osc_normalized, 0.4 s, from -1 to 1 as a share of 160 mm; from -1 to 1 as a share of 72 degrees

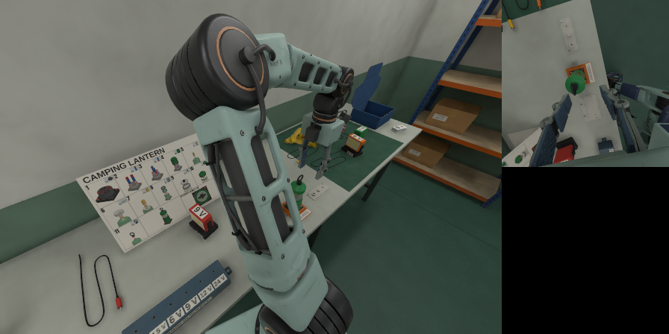R 368 -267 260, 0 -1 -100, -96 -29 0, 60. Base. Camera -2 103 691, 69 -28 -66, -38 -92 0

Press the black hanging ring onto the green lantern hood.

done
